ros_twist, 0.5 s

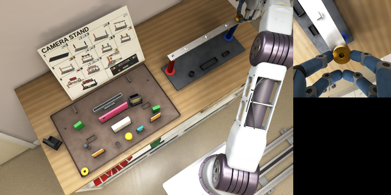R 796 -517 180, 1 0 -100, 88 -48 1, 26, tips 18 -21 147, 18 21 146, -18 7 141, -18 -7 141. Camera 418 272 1097, 29 -19 -94, -54 -84 0

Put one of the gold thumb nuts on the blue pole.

twist: {linear: {x: -0.015, y: 0.031, z: -0.001}, angular: {x: 0.02, y: 0.01, z: -2.06}}
gripper: {position: 0.010}
thumb: {thumb_x: 0.000, thumb_y: 0.000, thumb_z: 0.000}
index: {index_x: 0.000, index_y: 0.000, index_z: 0.000}
middle: {middle_x: 0.000, middle_y: 0.000, middle_z: 0.000}
ring: {ring_x: 0.000, ring_y: 0.000, ring_z: 0.000}
